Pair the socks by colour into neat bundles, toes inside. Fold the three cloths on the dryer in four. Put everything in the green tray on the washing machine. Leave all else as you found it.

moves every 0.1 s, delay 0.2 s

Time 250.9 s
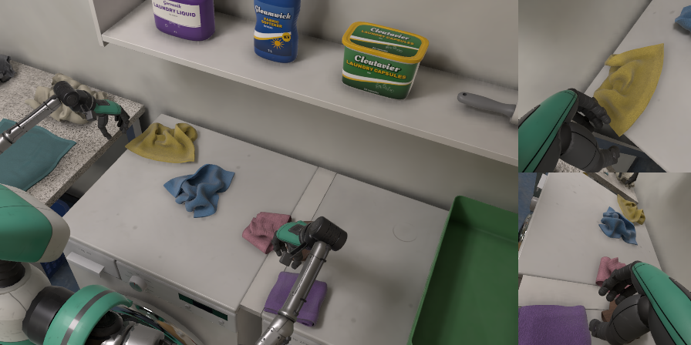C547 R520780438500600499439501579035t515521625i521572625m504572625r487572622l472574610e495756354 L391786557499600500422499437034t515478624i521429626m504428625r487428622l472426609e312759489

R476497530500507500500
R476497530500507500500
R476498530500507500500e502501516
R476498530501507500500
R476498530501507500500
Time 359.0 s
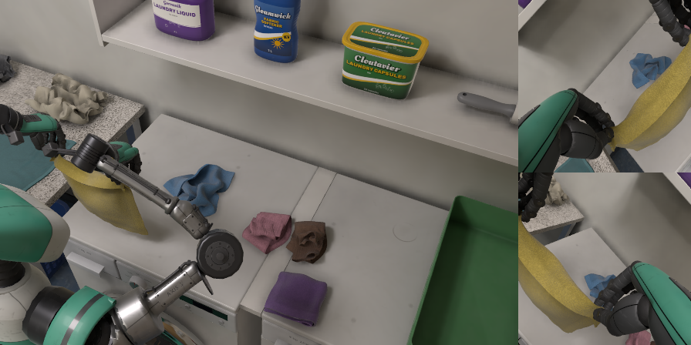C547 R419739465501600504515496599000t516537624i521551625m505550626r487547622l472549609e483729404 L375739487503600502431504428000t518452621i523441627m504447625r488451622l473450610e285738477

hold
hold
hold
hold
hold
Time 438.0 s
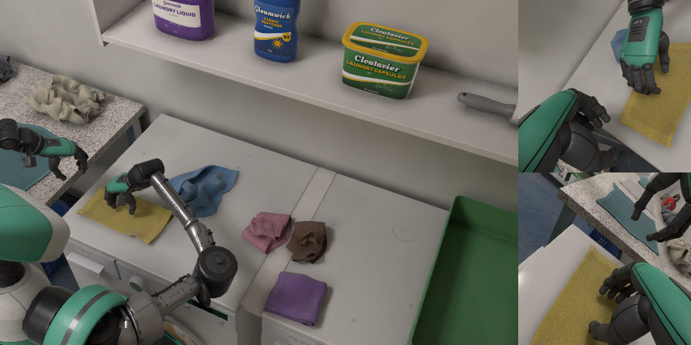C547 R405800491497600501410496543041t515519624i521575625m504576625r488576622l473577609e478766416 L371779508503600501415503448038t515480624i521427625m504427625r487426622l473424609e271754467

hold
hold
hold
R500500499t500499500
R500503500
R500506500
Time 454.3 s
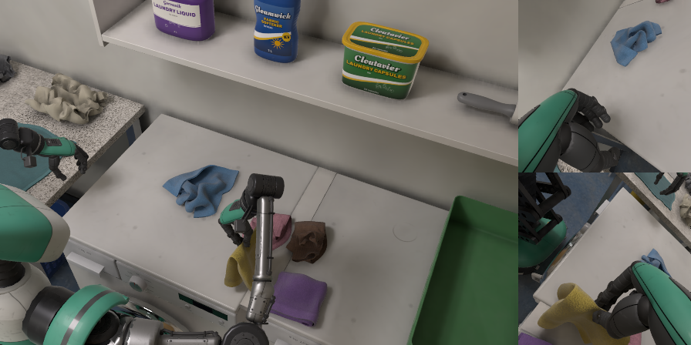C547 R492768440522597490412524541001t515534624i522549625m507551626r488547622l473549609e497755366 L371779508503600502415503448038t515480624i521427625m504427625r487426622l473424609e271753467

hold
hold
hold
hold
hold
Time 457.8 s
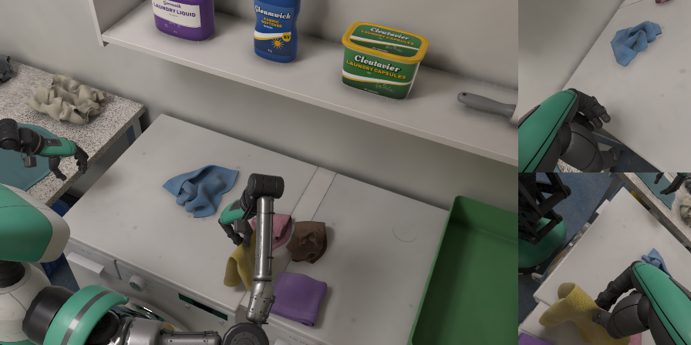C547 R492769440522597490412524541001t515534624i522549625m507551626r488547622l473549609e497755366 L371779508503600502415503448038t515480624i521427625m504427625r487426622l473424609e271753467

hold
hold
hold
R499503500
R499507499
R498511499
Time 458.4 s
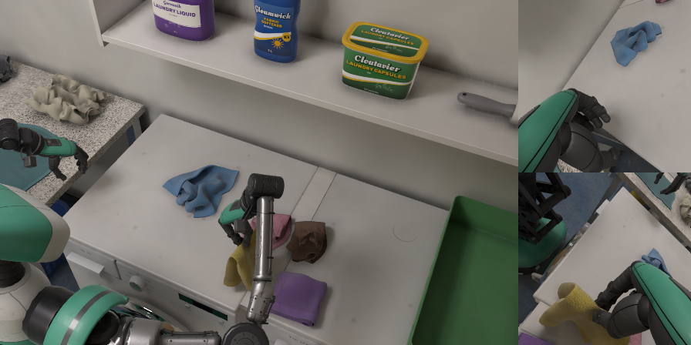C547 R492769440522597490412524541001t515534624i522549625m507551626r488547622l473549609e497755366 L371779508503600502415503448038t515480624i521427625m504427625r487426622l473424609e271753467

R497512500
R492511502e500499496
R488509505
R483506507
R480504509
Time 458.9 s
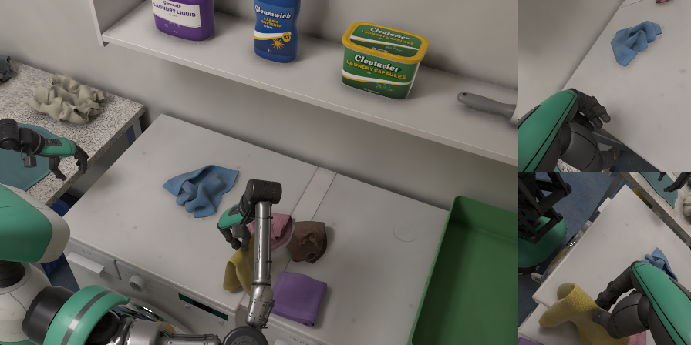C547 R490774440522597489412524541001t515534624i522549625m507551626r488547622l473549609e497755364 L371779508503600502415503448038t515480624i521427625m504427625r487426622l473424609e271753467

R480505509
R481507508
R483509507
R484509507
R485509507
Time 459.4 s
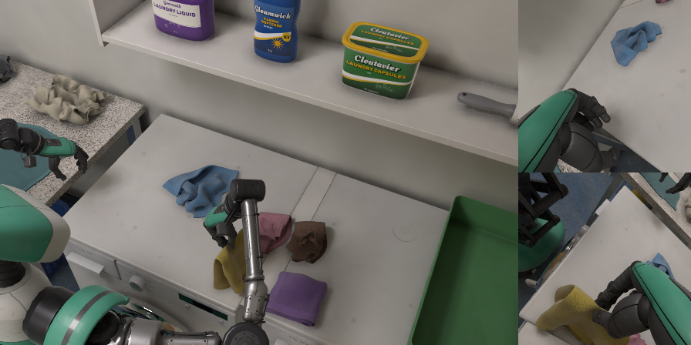C547 R482777444522597489412524541001t515534624i522549625m507551626r488547622l473549609e497756366 L371779508503600502415503448038t515480624i521427625m504427625r487426622l473424609e271753467

R487508506501500500500
R491506504
R494504503
R497502502
hold
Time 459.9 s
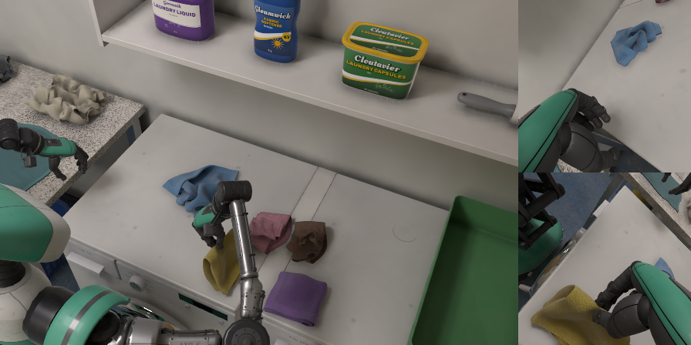C547 R475781447522597490412524541001t515534624i522549625m507551626r488547622l473549609e497758368 L371779508503600501415503448038t515480624i521427625m504427625r487426622l473424609e271753467

hold
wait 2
R498502500
R496504501
R493506503
R491507504
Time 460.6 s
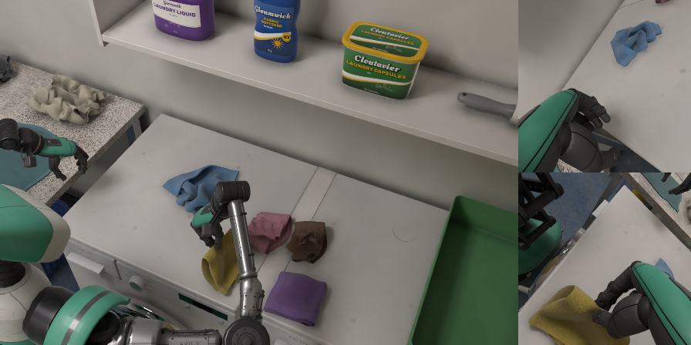C547 R474782448522597490412524541001t515534624i522549625m507551626r488547622l473549609e497758369 L371779508503600502415503448038t515480624i521427625m504427625r487426622l473424609e271753467

R489510505499501499500
R489512506
R488513506
R488513505
R489513505
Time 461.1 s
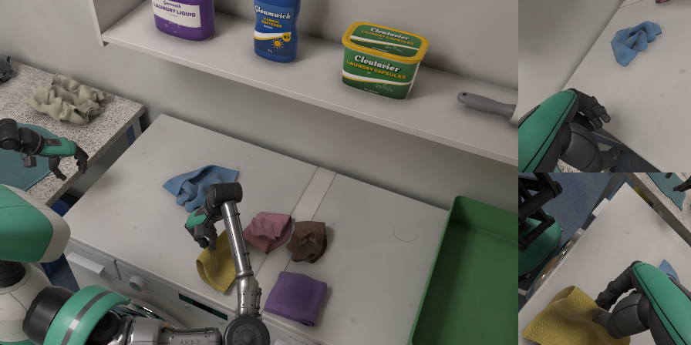C547 R469787450523597489413525542001t515534624i522549625m507551626r488547622l473549609e496760371 L371779508503600502415503448038t515480624i521427625m504427625r487426622l473424609e271753467

R490513505
R490514505
R490515505
R491514504
R493512503e499502502
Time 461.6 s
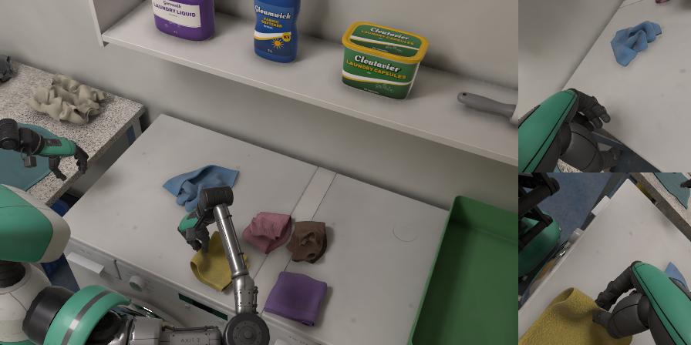C547 R464794453522597489413525542001t515534624i522549625m507551626r488547622l473549609e496762373 L371779508503600502415503448038t515480624i521427625m504427625r487426622l473424609e271753467

R495509502e500499500
R497506502
hold
hold
hold
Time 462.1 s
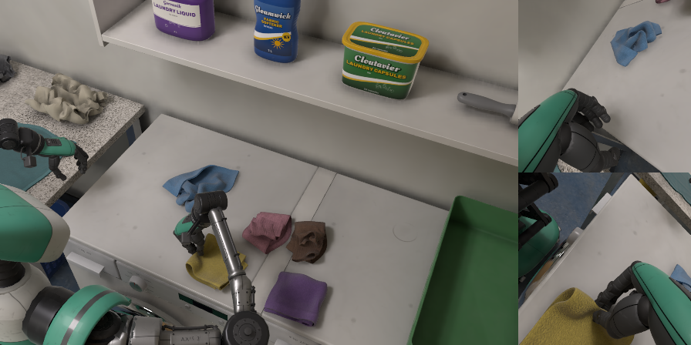C547 R461799454522597489413525542001t515534624i522549625m507551626r488547622l473549609e496763374 L371779508503600502415503448038t515480624i521427625m504427625r487426622l473424609e271753467

R499500499
hold
R500500500
Rt505539481
Rt504532486i498485493m498492495r499505500l498504501
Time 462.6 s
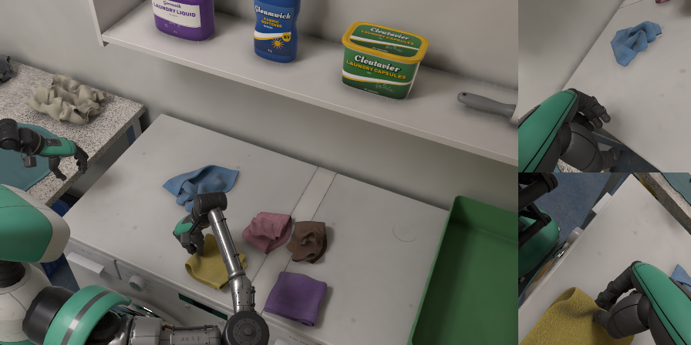C547 R460800454522597489413525542001t515534624i522549625m507551626r488547622l473549609e496764374 L371779508503600502415503448038t515480624i521427625m504427625r487426622l473424609e271753467

R499500500500500501500t501511496i499506501m498507499r499517502l498514501
R498500501t500490500i500519501m498522501r499526502l499522501
R497500501501500501500t501485500i501521499m499518499r500517500l500519500
R497500501501499501500t501482501i501519498m500515499r501508498l501510499
R497499501501499502500t500492500i500509499m500505499r501504498l501506499
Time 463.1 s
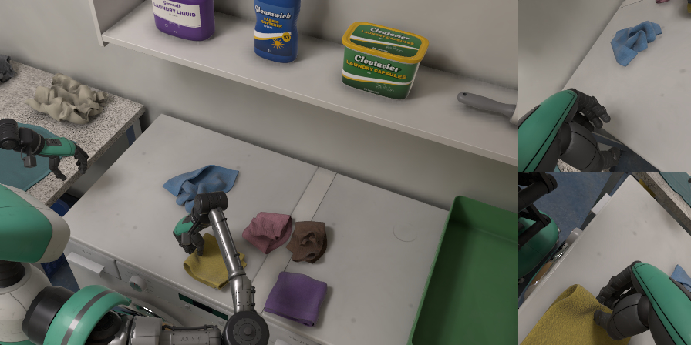C547 R460800455521597489412524542017t515531624i521562626m504565627r486567624l471566611e496764375 L371779508503600502415503448038t515480624i521427625m504427625r487426622l473424609e271753467

R497498502t500499500i500502500l501504499
R497497502501500501500
R497497501
R498497500i500499500
R499498500500500501500
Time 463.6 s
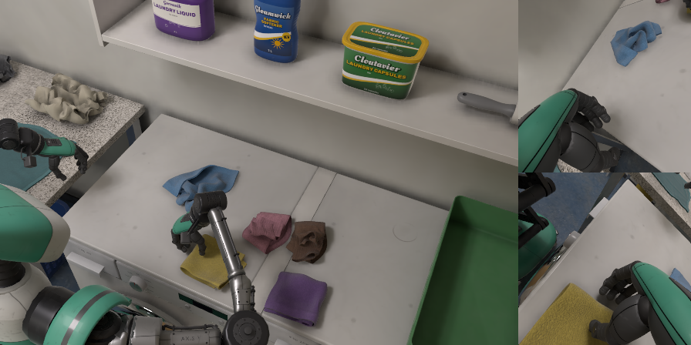C547 R458799455519598491411521541038t515520624i521574625m504574625r487574621l472576609e496764375 L371779508503600502415503448038t515480624i521427625m504427625r487426622l473424609e271753467

hold
hold
R500496500500501501500
R501492500501501502500
R501488499502501503500
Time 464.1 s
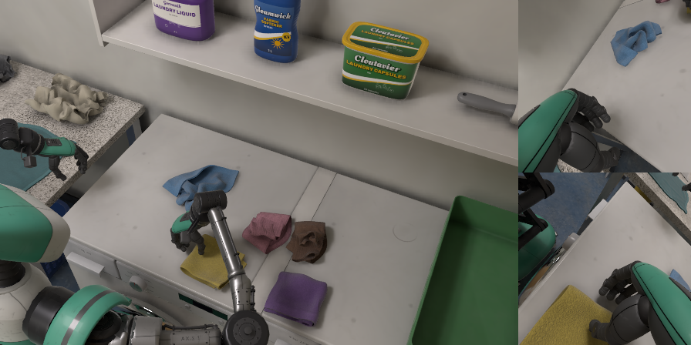C547 R458799456518598491411520541037t515521624i521573625m504574625r487574621l472576609e496764375 L371779508503600502415503448038t515480624i521427625m504427625r487426622l473424609e271753467

R501485499503502504500
R502482500503503505500
R502480501503505505500
R502481502502506505500
R501483504502506505500
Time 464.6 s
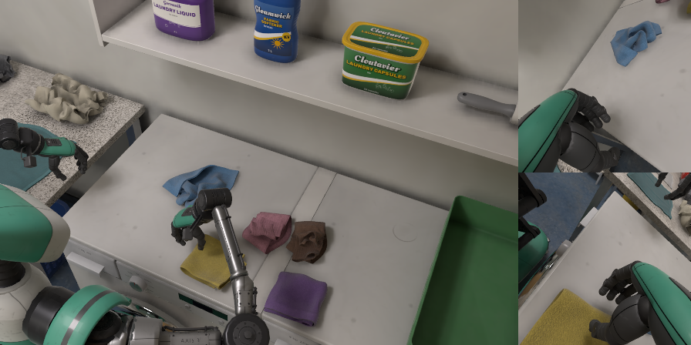C547 R458792456512599495412513545037t515521624i521573625m504574625r487574621l472576609e496763373 L371779508503600502415503448038t515480624i521427625m504427625r487426622l473424609e271753467

R502484508502508504500
R503485511503509503500
R503485515503511503500
R503486518502511503500
R502488519501511503500
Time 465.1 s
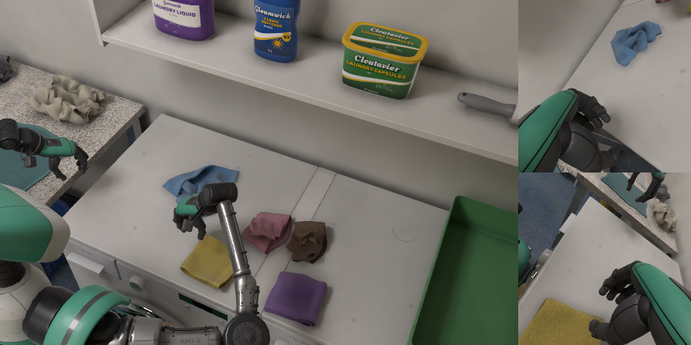C547 R459783460503600498419504559037t515521624i521573625m504574625r487574621l472576609e496761373 L371779508503600502415503448038t515480624i521427625m504427625r487426622l473424609e271753467

R502491518501511502500
R502494514501509501500
R502496510501506500500
R501498505501503500500
hold
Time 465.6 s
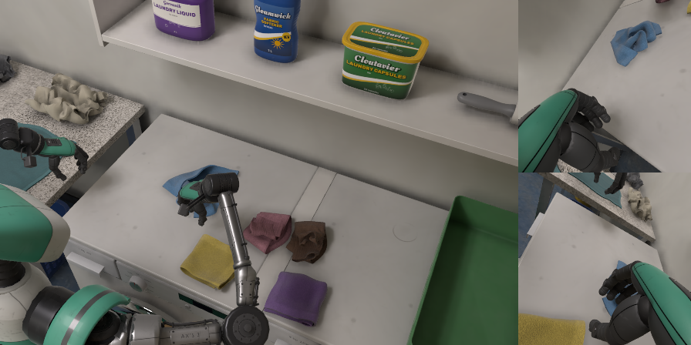C547 R460779468500600499430501571037t515521624i521573625m504574625r487574621l472576609e496761378 L371779508503600502415503448038t515480624i521427625m504427625r487426622l473424609e271753467

hold
hold
R501499503500502500500t500503500i500499500m500499500r500498500l500498500 L503499500t500498500i500501500m500501500r500502500l500502500
R502499507500505500500t501511498i500495499m500497499 L508499500t501489498i500506499m500503499
R504498512500509500500t500503500i500499500m500499500 L514499501501501500500t500498500i500501500m500501500
R505498516500512500500t500498500m500499500 L518498501t500489498i500506499m500504499
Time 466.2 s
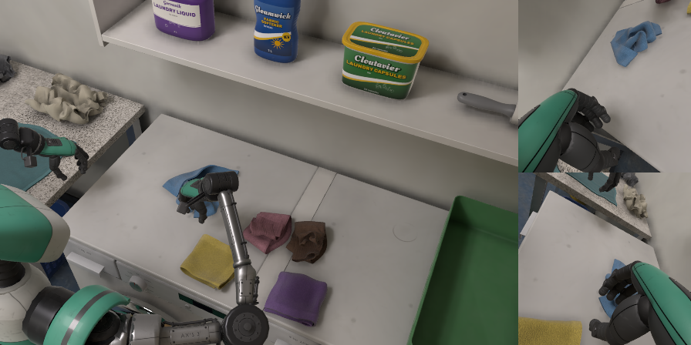C547 R461778470500600500433500574032t515524624i521571625m504572625r487572621l472574609e496761379 L372779508503600502415503448033t516476624i521429625m504428625r488428622l473426609e272753468

R507498521500514500500e499495509 L523498501500502500500t499505501i500498500m500499500
R508499524501515499500e498495512 L526498502
R509499525501516499500 L528498502500502499500i500497501m500498501
R509499525500517500500 L528498503
R510499525500517500500 L528499503500502500500
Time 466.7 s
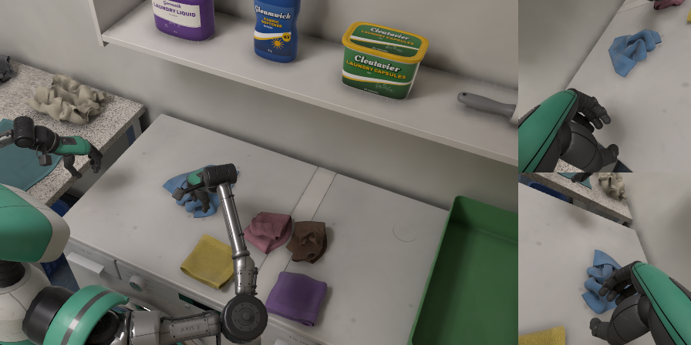C547 R464778480500600500450500587034t515523624i521572625m504571625r487572621l472574609e495759383 L382779509503600502414503450033t515477624i521429625m504429625r488428622l473426609e279754475

R510499525501517500500 L528499503
R510500525501516500500 L529500503500502500500
R511500525501516500500 L529500504
R511500525501517500500 L529500505501502499500
R512500525501517499500 L529500505501502499500e526498510
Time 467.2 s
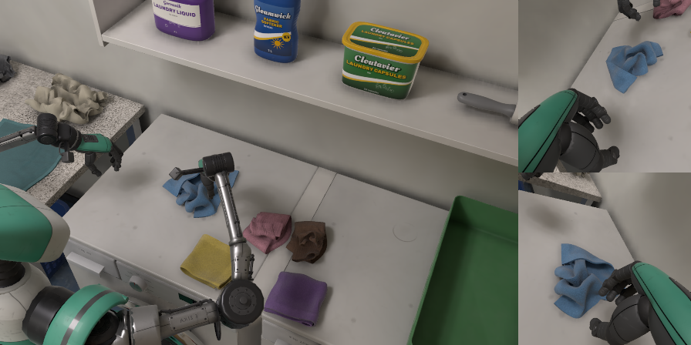C547 R469778492500600500477500597034t515523624i521572625m504571625r487572621l472574609e493759391 L397778510503600501412503452034t515478624i521429625m504428625r488428622l473426609e292755483

R512501525502517499500 L529501505500502500500e526497509
R512502525502516499500 L529501506500502500500
R511502524502515500500 L527501505
R509502521502513500500 L524501505501501499500
R507502516501510500500 L518501504
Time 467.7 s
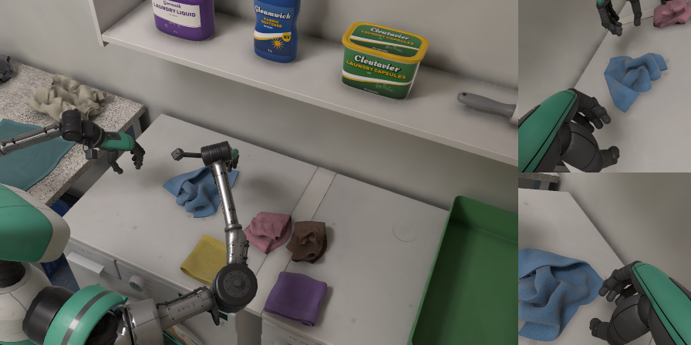C547 R475778505501600502506498600034t515523624i521572625m504571625r487572621l472574609e489758401 L411779513503600501411503455034t515478624i521429625m504428625r488428622l473426609e306755488

R505500510501507499500 L513500503500501500500
R502499505 L507500501500501500500
Re500496500
hold
hold
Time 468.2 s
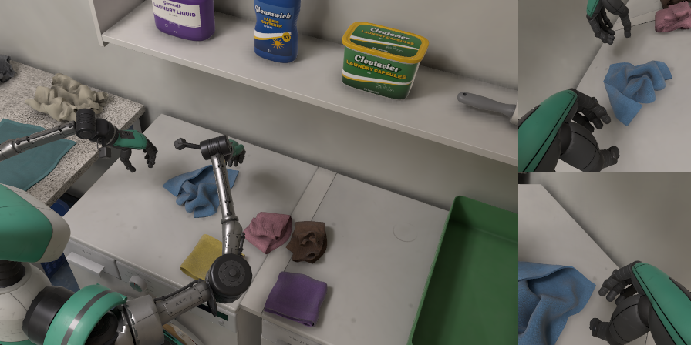C547 R478779512501600503519497598034t515523624i521572625m504571625r487572621l472574609e486757406 L419780515503600502410503457034t515478624i521429625m504428625r488428622l473426609e314755490

hold
hold
R501502503500501500500t500501500i500498500m500499500r500499500l500499500 L497499500
R501503507500502500500t500506500i500497500 L494498500500499500500
R501505512500503500500t500501500i500499500m500499500l500499500 L491498501
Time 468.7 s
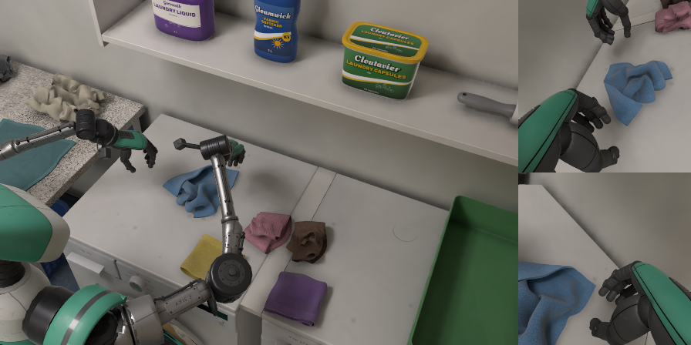C547 R478779512501600503519497598034t515523624i521572625m504571625r487572621l472574609e486756406 L419780515503600502410504457034t515478624i521429625m504428625r488428622l473426609e314755489

R502507515500504500500t500508499i500496500m500498500 L488499501500499500500
R503510518501504500500t500498500i500501500m500499500 L484499502500498500500
R502512519501504500500i500501500 L482498501
R502514517501504500500 L481497501500498500500
R502515515500504500500 L480497500499498500500
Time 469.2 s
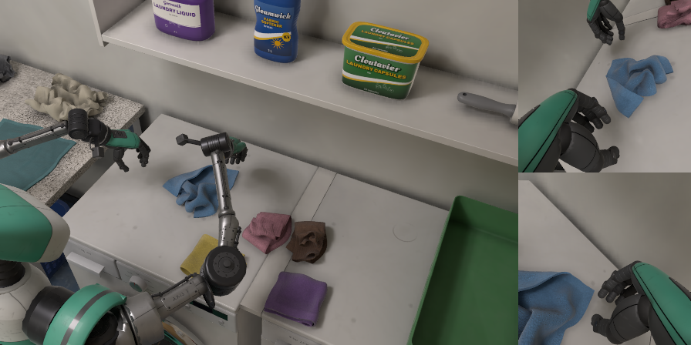C547 R479783519501600504525496597027t515527624i521569625m504569625r487571621l473573609e483757411 L413779515503600502411504454034t515478624i521429625m504428625r488428622l473426609e310755489

R502516513500504500500 L479498500499497500500
R501516512500503500500 L478498500500497500500
R501517511501503500500 L478497500500497500500
R502518509 L478497499
R501518507 L479498498500498501500
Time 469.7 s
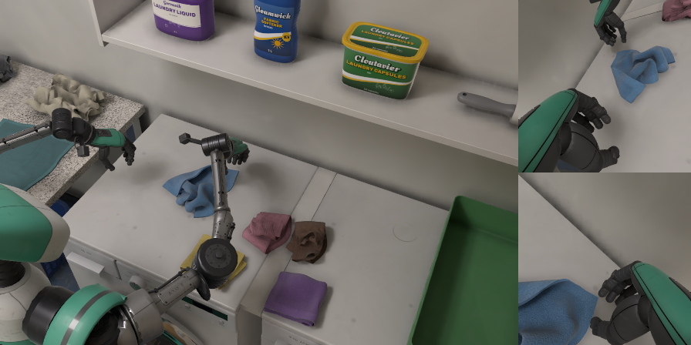C547 R480791526501600503531497595030t515524624i521570625m504569625r487571621l473573609e478759417 L402778516504600502413504451034t515478624i521429625m504428625r488428622l473426609e301756486

R501517505500501500500 L481498498500498501500
R500512504 L485498499500498500500
R500509502 L490498499e489496495
R500505500 L495499499
L498499499
